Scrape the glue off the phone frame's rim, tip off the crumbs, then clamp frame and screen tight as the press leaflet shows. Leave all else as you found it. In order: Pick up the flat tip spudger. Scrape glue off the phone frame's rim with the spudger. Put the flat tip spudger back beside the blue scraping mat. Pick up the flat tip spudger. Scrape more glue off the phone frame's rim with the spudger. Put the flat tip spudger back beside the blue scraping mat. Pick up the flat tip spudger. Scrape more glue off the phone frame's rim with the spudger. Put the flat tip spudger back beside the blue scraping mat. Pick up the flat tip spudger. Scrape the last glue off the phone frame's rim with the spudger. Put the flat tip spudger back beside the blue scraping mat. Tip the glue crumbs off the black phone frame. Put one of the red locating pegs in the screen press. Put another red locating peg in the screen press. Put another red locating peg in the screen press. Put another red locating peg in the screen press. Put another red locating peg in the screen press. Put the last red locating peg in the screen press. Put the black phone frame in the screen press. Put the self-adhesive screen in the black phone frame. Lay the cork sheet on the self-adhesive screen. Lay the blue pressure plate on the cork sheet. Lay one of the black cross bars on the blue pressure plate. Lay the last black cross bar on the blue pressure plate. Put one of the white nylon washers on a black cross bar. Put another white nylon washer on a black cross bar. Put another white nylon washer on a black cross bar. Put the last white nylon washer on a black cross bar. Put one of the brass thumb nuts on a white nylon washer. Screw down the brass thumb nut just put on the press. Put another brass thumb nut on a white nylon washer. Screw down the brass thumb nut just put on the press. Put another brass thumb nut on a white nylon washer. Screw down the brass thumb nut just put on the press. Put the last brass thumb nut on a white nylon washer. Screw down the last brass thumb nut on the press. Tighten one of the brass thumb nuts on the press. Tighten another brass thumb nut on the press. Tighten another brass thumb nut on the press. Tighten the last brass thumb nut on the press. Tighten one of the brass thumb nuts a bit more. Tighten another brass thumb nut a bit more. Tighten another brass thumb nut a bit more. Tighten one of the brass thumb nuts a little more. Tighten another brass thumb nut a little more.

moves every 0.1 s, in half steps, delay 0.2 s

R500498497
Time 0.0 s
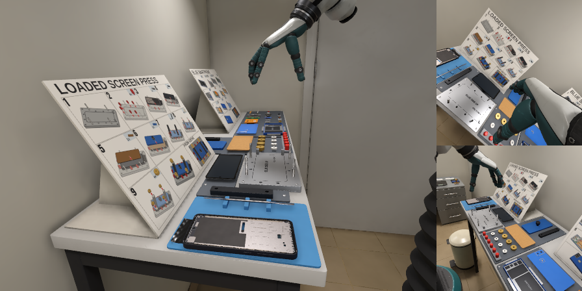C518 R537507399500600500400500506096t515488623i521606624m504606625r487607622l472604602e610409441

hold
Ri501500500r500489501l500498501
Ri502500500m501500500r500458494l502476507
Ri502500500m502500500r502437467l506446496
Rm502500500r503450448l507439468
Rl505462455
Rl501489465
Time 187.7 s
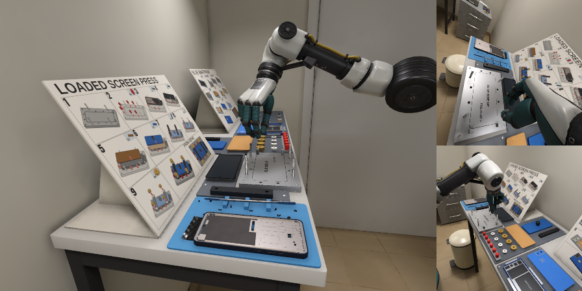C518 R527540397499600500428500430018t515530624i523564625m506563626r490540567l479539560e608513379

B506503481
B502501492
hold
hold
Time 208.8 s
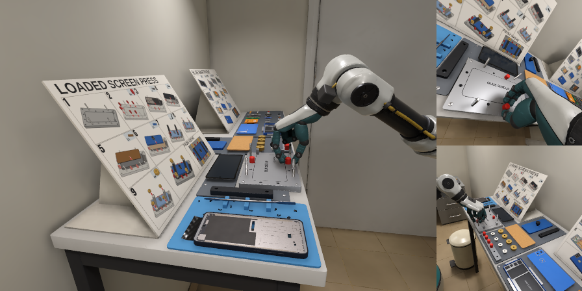C518 R542555384500600501416499555017t515531624i524562626m507563625r490542557l478541551e631547359

Rt500501500r500500503l500500502
Rr500500502l500501503
Rr500500502
Rr500500502l500500502
Rr500500502l500500501
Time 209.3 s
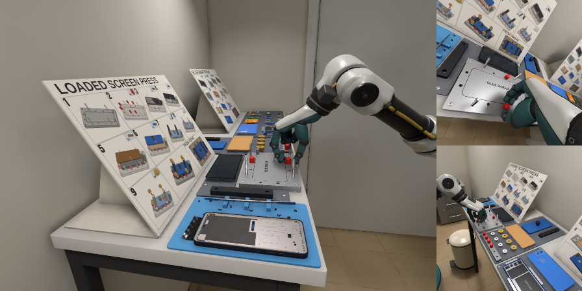C518 R542555384500600501416499555019t515530624i524564626m507564625r490540562l478539556e631547359

R501492499r500500502
R499470499r500500502l501500501
R489448502500502500500
R469450520500504500500
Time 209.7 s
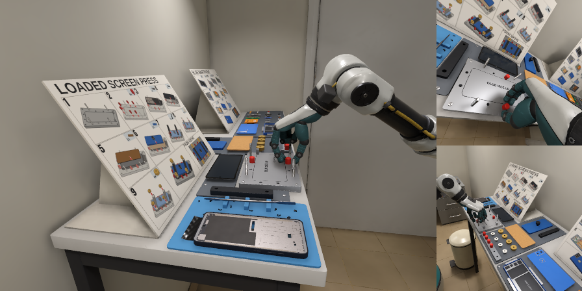C518 R542554384500600501416499555019t515530624i524564626m507564625r490540565l478540559e631546359

R457468542500506500500
R480486567500508500500l500499500
R516494583500510500500
R540498588501508501500
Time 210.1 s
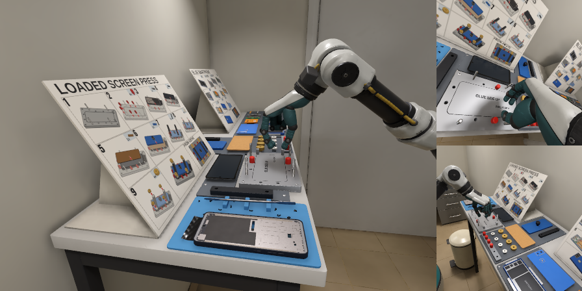C518 R535547390500600501418500557019t515530624i524564626m507564625r490540566l479540559e622542361

R549496588501508501500
R547496584499508501500
R547498584499508501500
R545500581500508500500
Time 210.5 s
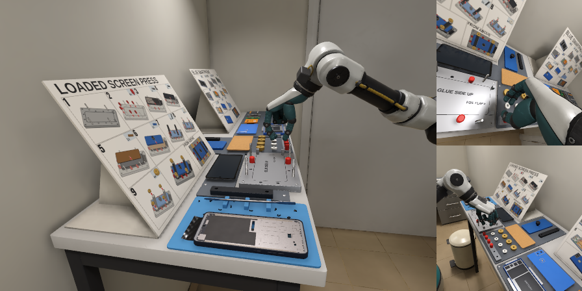C518 R543547409500600501422500562019t515530624i524564626m507564625r490540566l479539559e632534376

R543498577500508500500
R534502561500506500500
R524506541
R513506520500502500500
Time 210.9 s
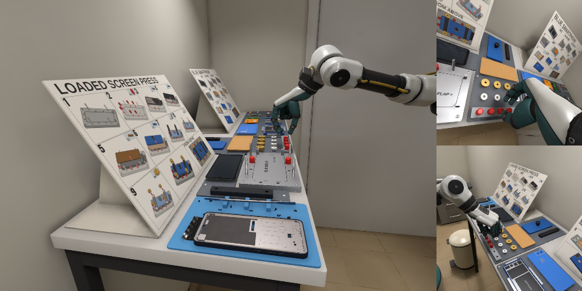C518 R552547426500600500425500567019t515530624i524564626m507564625r490540566l479539559e646521391

R507502507
hold
hold
hold
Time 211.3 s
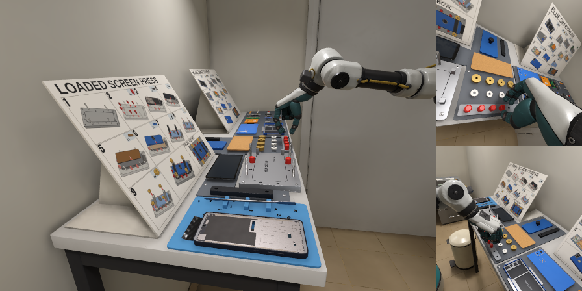C518 R554549430500600500426500567019t515530624i524564626m507564625r490540566l479539559e650516395

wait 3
R501512499
R500526500
R500526500
R500514500
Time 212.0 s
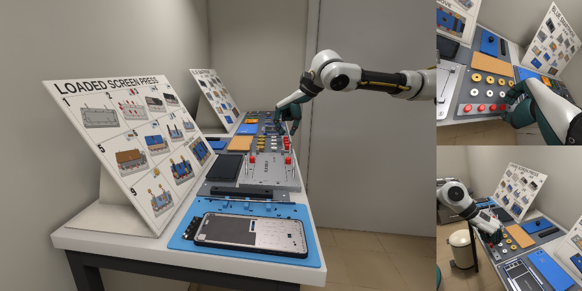C518 R554551430500600500426500567019t515530624i524564626m507564625r490540566l479539559e650516394

hold
hold
R503496497
Rt500504500i500494500m500495500
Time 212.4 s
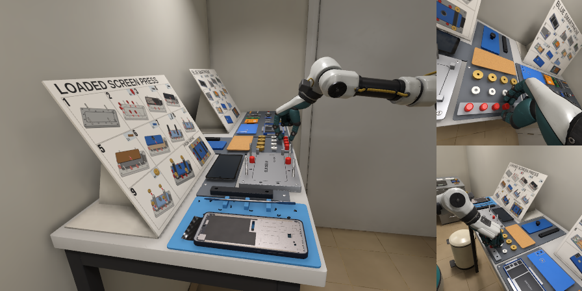C518 R554555430500600500426500567019t515530624i524564626m507564625r490540566l479539559e650520393

hold
Rt500504500i500493500m500495500
Rt500504500i500493500m500494500
Rt500504500
Rt499500500i499497499m500499500
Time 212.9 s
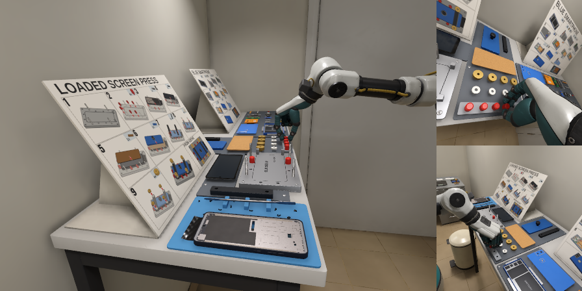C518 R554555430500600500426500567009t515534624i524558626m507559626r490540566l479539559e650519393

Rt500506498i498495498m499497498r500500499
Rt501513496i498492497m499495497r500500497l501501498
Rt502517494i498491496m499493496
Rr500500497l501500497
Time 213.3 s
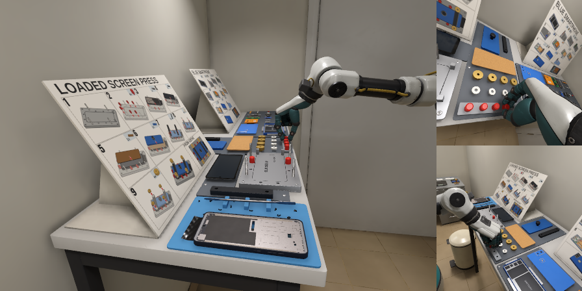C518 R554555430500600500426500567007t515535624i524556626m506557626r490540566l479539559e650519393

Ri497490497m500492497r500500497l500500498
R501498499i497489497m500493497r500500497l500500498
Rt502510497i498491497m500495498r500500497l500500498
Rr500500497l500501498
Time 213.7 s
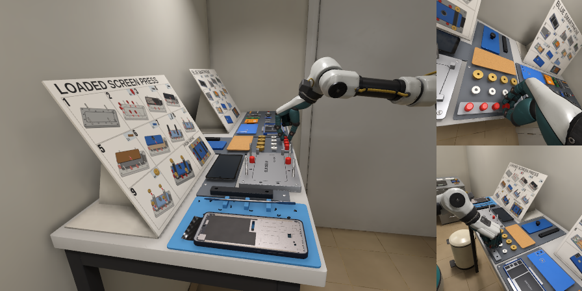C518 R554555430500600500426500567004t515537624i524556626m506556625r490540562l479539556e650519393

Rl500501498
Rr500501498l500501498
Rt502512496r500501498l500501498
R502492496t502514495i497490496m500494497
R498468489t502515495i497489496m500493497r499501499l500501499
R490444480
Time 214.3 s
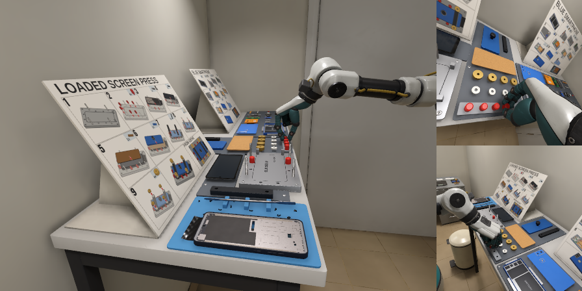C518 R554555430500600500426500567005t515536624i525555626m506556625r490541558l478541552e650520392

R470450449501496501500t503514495i497490496m500493497r500501499
R450474421501492501500t502511497i498492497m500495498r500502499
R437490405500492500500i498491497
R436492404500492500500
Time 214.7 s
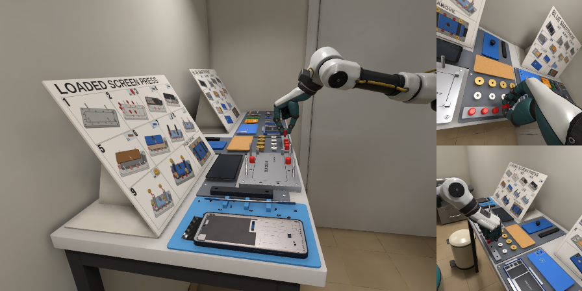C518 R551548426500600500426500567004t514536624i524555626m506556625r490541557l478542551e646521391

R437494405500492500500i498492497
R439494407500492500500t503511496
R439496407500492500500
R439498407500492500500
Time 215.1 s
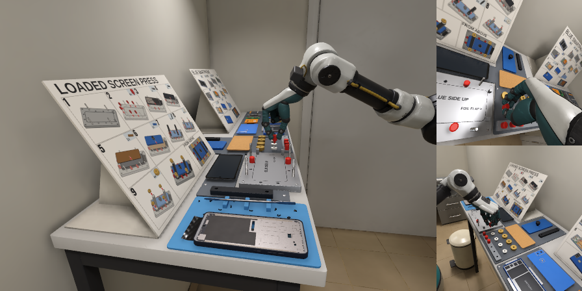C518 R537547407500600500422500562005t514536624i525555626m506556625r490543556l478542551e627534373

R439500410500492500500
R441504415500492500500
R457514436
R475522461501496501500
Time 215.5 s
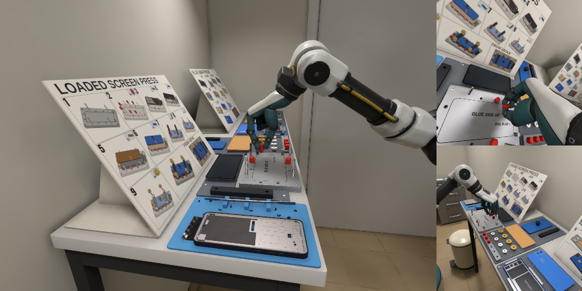C518 R524547388500600500418500558005t515536624i525555626m506556625r490543556l478542551e611538354

R491518481
R498510491
hold
hold
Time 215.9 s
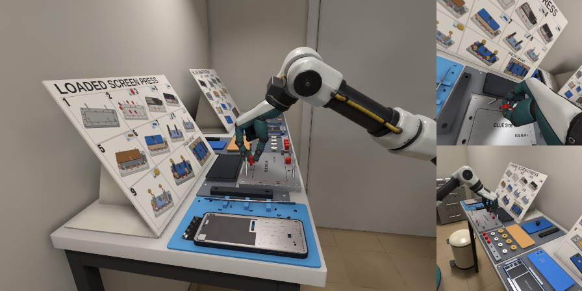C518 R517551378500600500416500555005t515536624i525555626m506556625r490543556l478542551e606538344

hold
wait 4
R501498499
R501502499
R501506499
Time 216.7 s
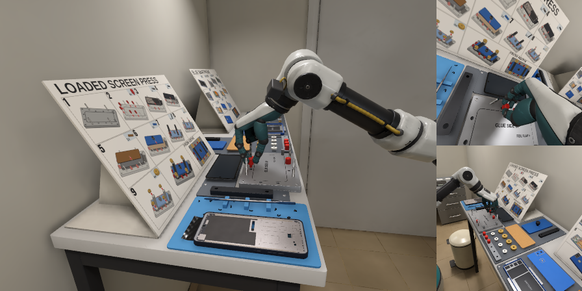C518 R517551378500600500416500555005t515536624i525555626m506556625r490543556l478542551e606539344

R501504499
R500502497
hold
R503498497
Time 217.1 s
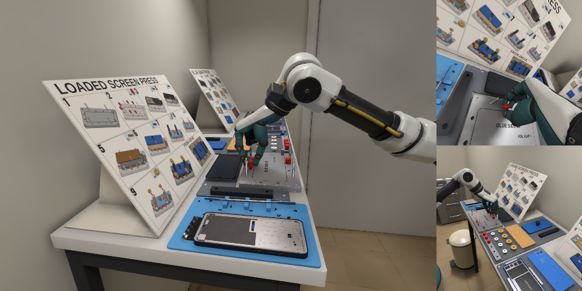C518 R517553378500600500416500555005t515536624i525555626m506556625r490543556l478542551e607539344

R503500497
R501502499
R501502499
R501502499
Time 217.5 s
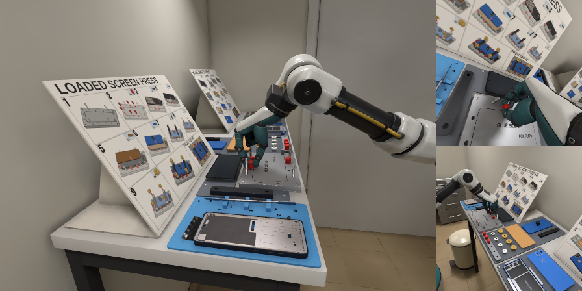C518 R517554378500600500416500555005t515536624i525555626m506556625r490543556l478542551e607539344

Rt501506498i499496498m500498499
Rt500499500i500499500m500499500
Rt500498500i500502500m500502500
Rt500496500i500504500m500504500
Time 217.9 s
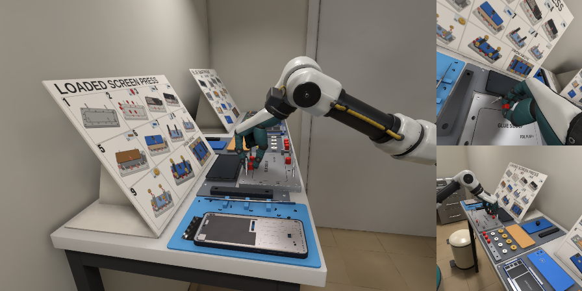C518 R517555378500600500416500555005t515535624i525555626m506556625r490543556l478542551e607539344

Rt500494500i500510500m500508500r500499502l500499501
Ri499509499m500507500r500500504l501498505
Rt500499500i499505499m500504500r500499503l500499503
Ri499500500r500498506l501498503
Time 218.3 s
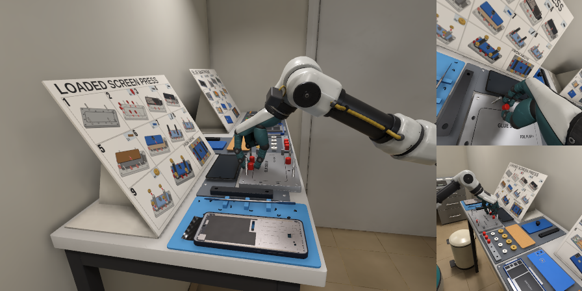C518 R517555378500600500416500555017t515530624i525562626m506562625r490542557l478541552e607540344

Rr500498505l501498503
Rr500499505
Rr500500502
Rr500500502l500500501
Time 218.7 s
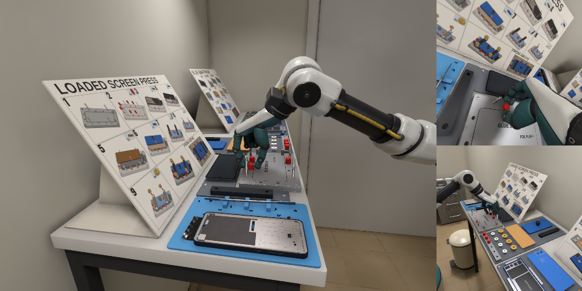C518 R517555378500600500416500555019t515530624i524564626m506564625r490540564l479538557e607540344

hold
R504492499l500501501
R507470505
R512450513500502500500l500501501
R531454537500504500500
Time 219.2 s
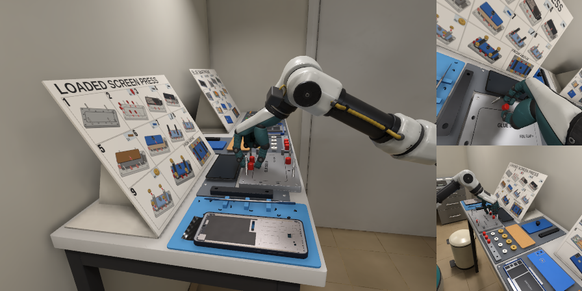C518 R517554378500600500416500555019t515530624i524564626m506564625r490540566l479539559e607540344

R551472559500504500500
R562486573500504500500
R563492578500506500500
R562496576499506499500
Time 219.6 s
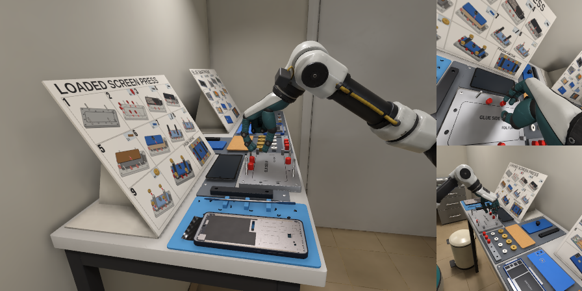C518 R525547388499600500418499557019t515530624i524564626m506564625r490540566l478539559e610538352

R562496576499506499500
R561496575500506500500
R562498576500506500500
R562500573500506500500
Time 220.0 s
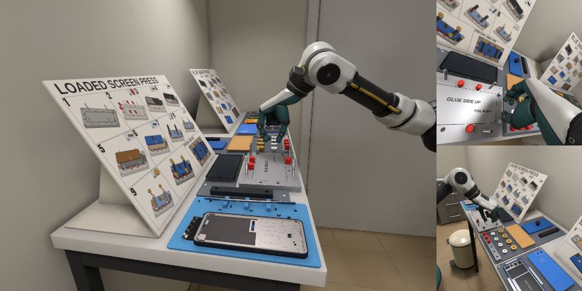C518 R537547404500600500420500561019t515530624i524564626m506564625r490540566l478539559e625536370

R558500569500506500500
R545502551
R530506535500502500500
R515504516
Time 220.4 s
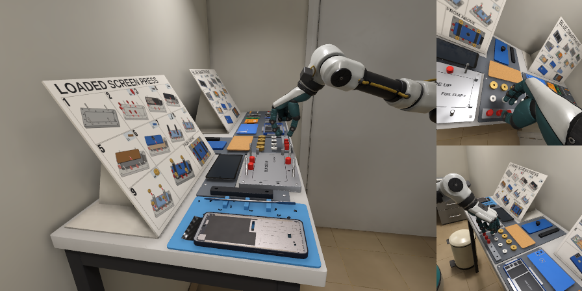C518 R550548420500600500423500564019t515530624i524564626m506564625r490540566l478539559e643525388

R507502507
R504498502
hold
hold
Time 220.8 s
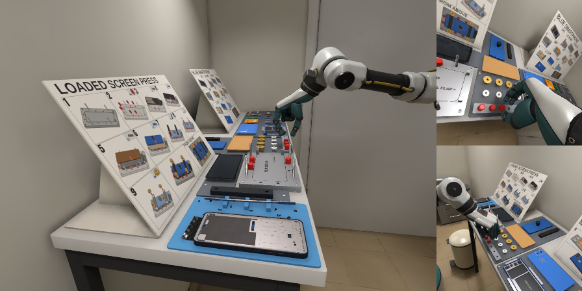C518 R552549423500600500423500564019t515530624i524564626m506564625r490540566l478539559e649519393

hold
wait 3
R500512500
R499528499
R499528499
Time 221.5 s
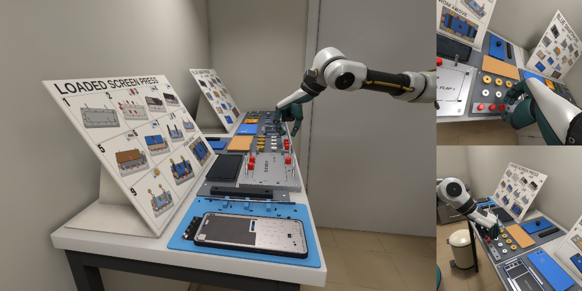C518 R552549423500600500423500564019t515530624i524564626m506564625r490540566l478539559e650518393

R500516497
R501504499
hold
hold
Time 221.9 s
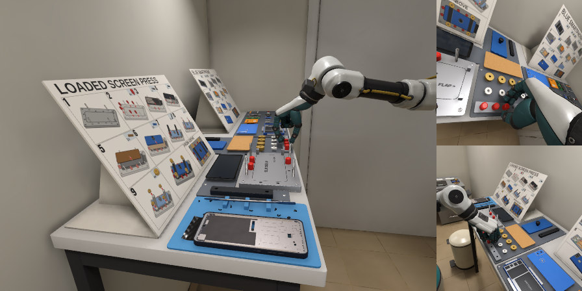C518 R552555424500600500423500564019t515530624i524564626m506564625r490540566l478539559e649522391

Rt500504500i500494500m500495500
hold
Rt500504500i500493499m500495500
Rt500504500i500493499m500495500
Rt500504500i500494500m500495500
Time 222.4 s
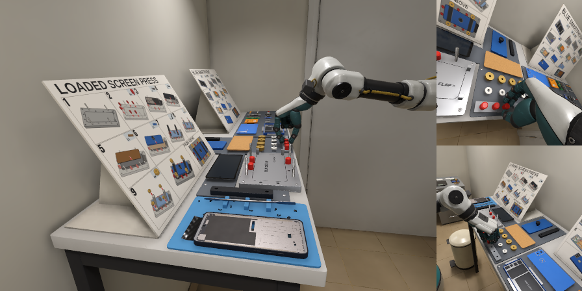C518 R552555424500600500423500564011t515533624i524559626m506560625r490540566l478539559e649522391

Rt500499500i499500500m500494500
R503498497t501504499i499498499m500498499
Rt501510496i498495497m500496497r500500498l500500498
Rt502517495i498492497m499495496r500500497l501500497
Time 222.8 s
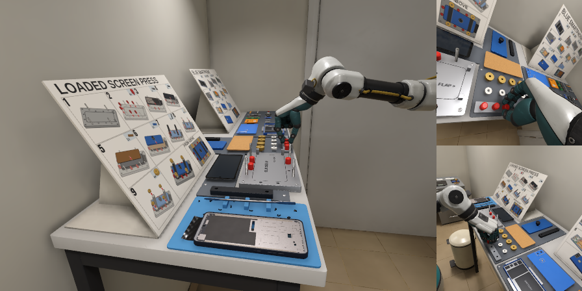C518 R552555424500600500423500564008t515533625i524556626m506556626r490540566l478539559e649522391

Rt501513496r500500497
Rt501510497i499493498m500495498r500500497l501501497
R501496499t501509497m500495498r500500497
Rr500500497l500500498
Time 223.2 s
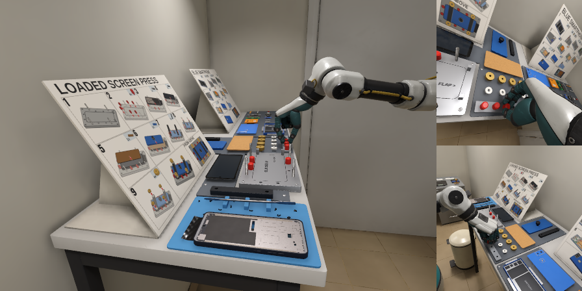C518 R552555423500600500423500564005t515536624i524556626m506556625r490540563l479539557e649522391

Rr500500497l500500498
hold
Rr500501497l500501498
hold
hold
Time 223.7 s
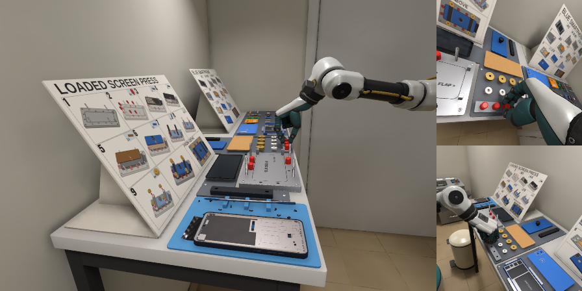C518 R552555424500600500423500564005t515536624i524556626m506556625r490540559l479540553e649522391

R500470494r499501499l500501499
R495446486
R479448457501498501500t501510497i498493497r500501499
R463472428500496500500r500501499
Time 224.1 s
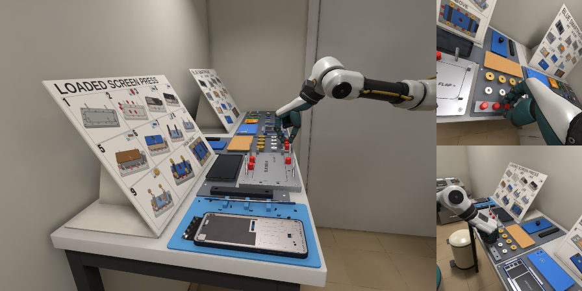C518 R552554423500600500423501564005t515536624i524556626m506556625r490541557l478541552e649522391

R453488413500494500500
R450492410501494499500i498494498r500501499
R453496410501494499500
R460496409500494500500
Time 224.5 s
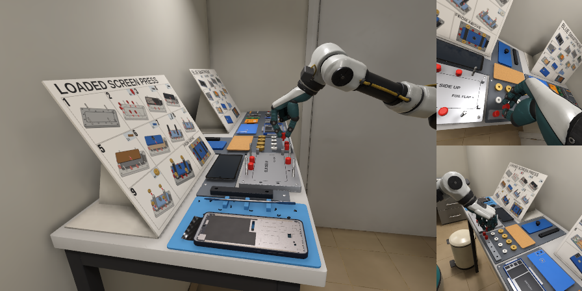C518 R545547411500600500422500562005t514536624i524555625m506556625r490542556l478542551e638530383

R476496406500494500500
R494498402500492500500
R508500403500492500500
R515504410500494500500t501509497
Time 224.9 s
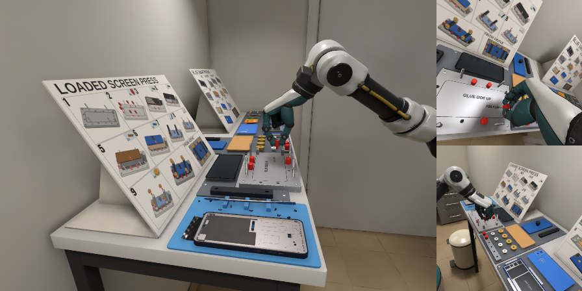C518 R537547392500600500419500559005t514536624i524556626m506556625r490543556l478542551e624540364

R513514437
R509522465
R505518485m500496498
R503508492500498500500
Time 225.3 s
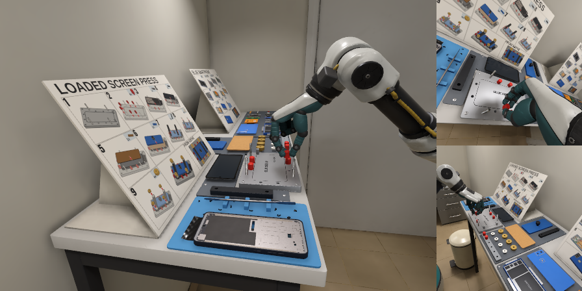C518 R539548375500600500417500556005t514535624i524556626m506556625r490543556l478542551e622547349

hold
hold
hold
hold
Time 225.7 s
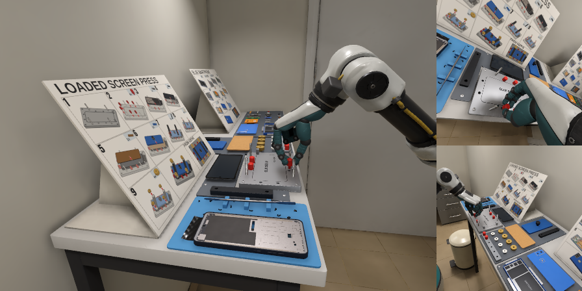C518 R539552373500600500416500555006t514535624i524556626m506556625r490543556l478542551e624549347

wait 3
R500498497
R500502497
R500506497
R501506499
R501504499
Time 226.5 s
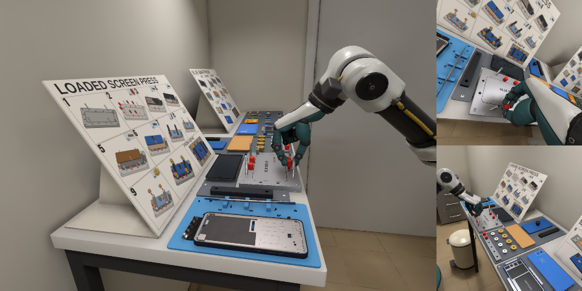C518 R539552373500600500416500555006t514535624i524556626m506556625r490543556l478542551e624549347

hold
hold
R503498497
R503502497
R501504499
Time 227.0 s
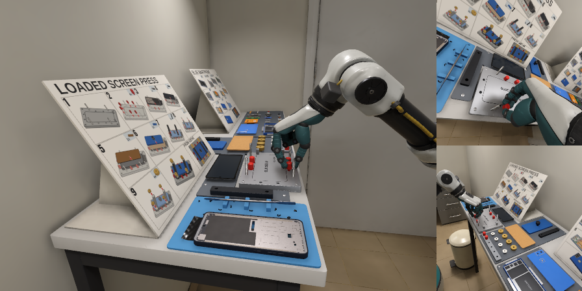C518 R539554373501600500416500555006t514535624i524556626m506556625r490543556l478542551e624549346

R501502499
R501500499t501505499i499496499m500498499
Rt500501500i500499500m500499500
Rt500498500i500502500m500502500
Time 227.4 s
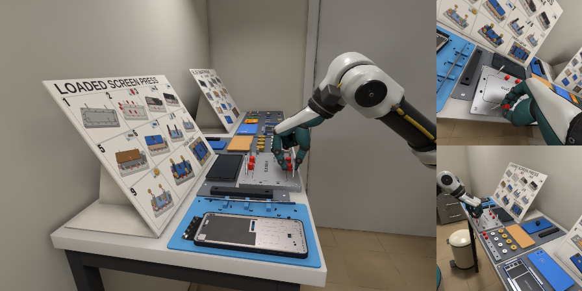C518 R539555373500600500416500555006t514535624i524556626m506556625r490543556l478542551e625550346

Rt500496500i500504500m500504500
Rt500495500i500508500m500507500r500499502l500499501
Rt501495500m500506500r500499504l501498503
Rt501499500l501497504
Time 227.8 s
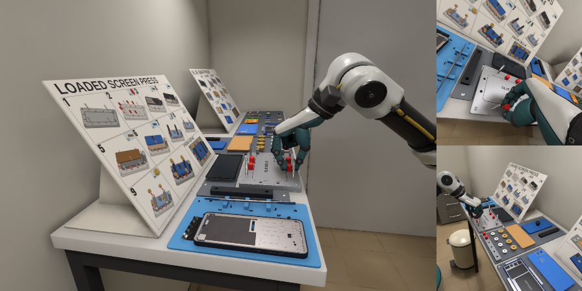C518 R539555373500600500416500555010t514533624i524558626m506558625r490543556l478542551e625550346

Ri500501500m500501500r500499506l500499505
hold
Rr500499505l500500503
Rr500500502
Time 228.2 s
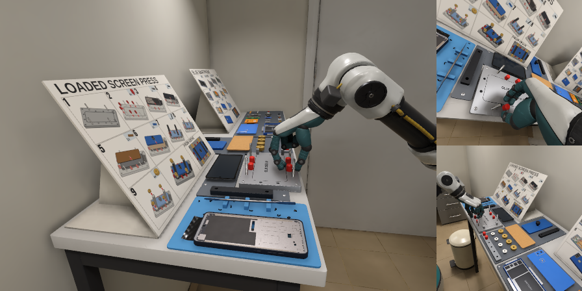C518 R539555373500600500416500555020t515530624i524564626m506564625r490541561l479539555e625550346

Rr500500502l501500502
hold
R501494499
R500472503
R498450513500502500500
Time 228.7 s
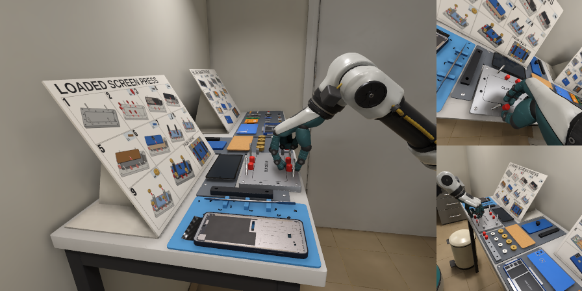C518 R539555373500600500416500555019t515530624i524564626m506564625r490541566l479539559e625550346

R492450545
R490470577500504500500
R493484596500504500500
R503490598501506501500
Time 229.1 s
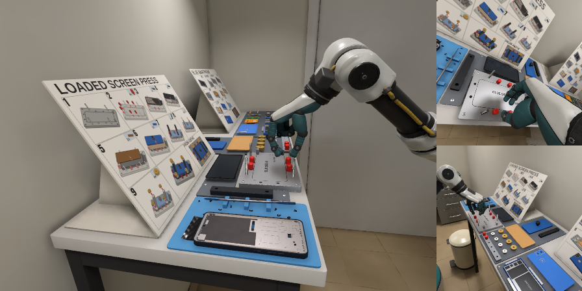C518 R538547379501600500417500556019t515530624i524564626m506564625r490541566l479539559e622546351

R523494593
R543498585501504501500
R553498582499504501500
R553500576499506501500
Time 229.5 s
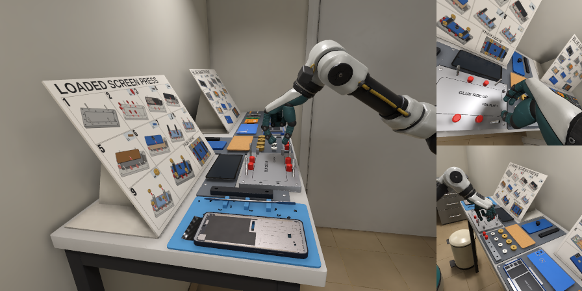C518 R540547400501600500419500558019t515530624i524564626m506564625r490541566l479539559e627538370

R544504560
R531506540
R516504520
R508502509
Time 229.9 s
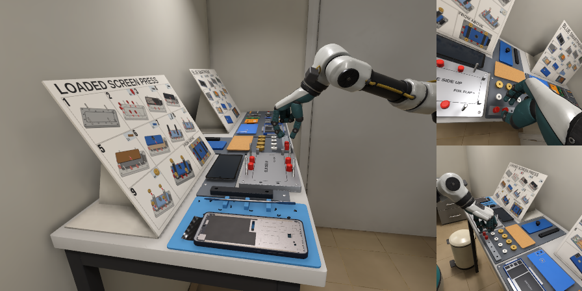C518 R550548414500600500421500561019t515530624i524564626m506564625r490541566l479539559e644526388

hold
hold
hold
R501496499
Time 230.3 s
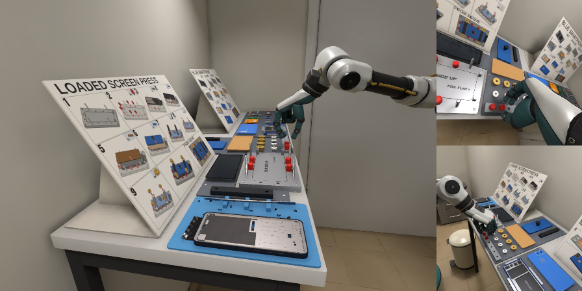C518 R551549417500600500421500561019t515530624i524564626m506564625r490541566l479539559e649522391

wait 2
R500512500
R499526499501502501500
R499528499
R501516499
R501506499
